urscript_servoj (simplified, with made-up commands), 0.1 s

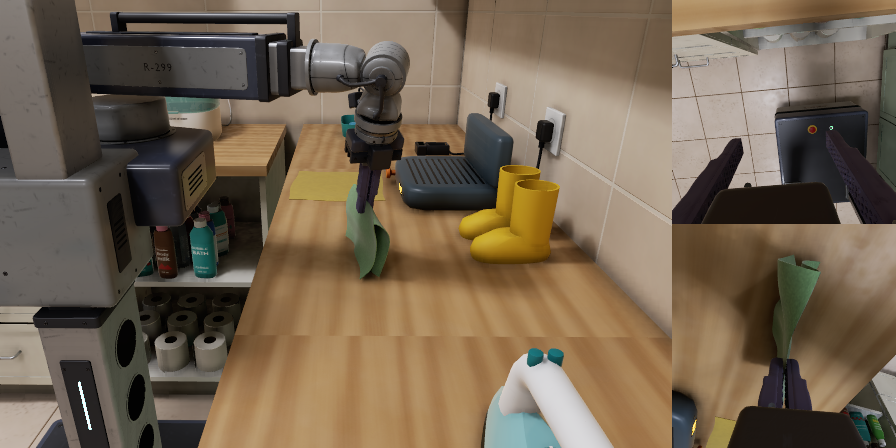R joints 103 7 7 17 -99 64, 33 -555 957, 31 9 -95, -26 97 0, 2. L joints 0 2 18 0 -90 0, 470 171 945, 0 0 -100, 0 -100 0, 80. Torso joints 693. Camera -774 -515 1260, 92 1 -39, 1 -100 0
right: servoj([1.7893, 0.007, 0.007, 0.2913, -1.7211, 1.1095])
right: rq_move(248)
left: servoj([0.0033, 0.002, 0.018, -0.0007, -1.5714, -0.0033])
left: rq_move(0)
set_torso([0.693])

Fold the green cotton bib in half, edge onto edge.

right: rq_move(254)
